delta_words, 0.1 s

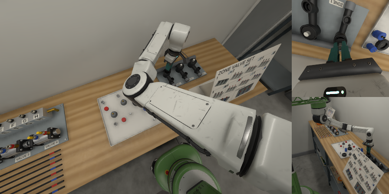R 152 526 426, -1 100 0, -63 -1 -78, 13. Base. Head -28 68. Camera 629, 0 93 37, 100 0 0

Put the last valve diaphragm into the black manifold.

R left 1 up 1 tipaway 0 close 13 B500500500 E500499
